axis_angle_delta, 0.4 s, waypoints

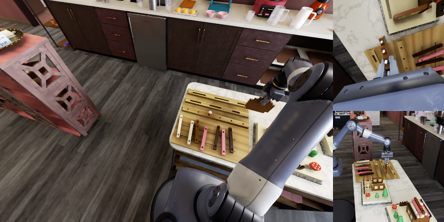R 619 -142 190, 0 0 -100, -100 -1 0, 10. Base. Camera 9 179 752, 53 21 -82, 37 -93 0

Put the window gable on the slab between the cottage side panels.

position: -2.9 -12.3 1.0; rotation: -0.13 0.20 -0.97 1.0; gripper: 0.7
base: 0.0 0.0 0.0
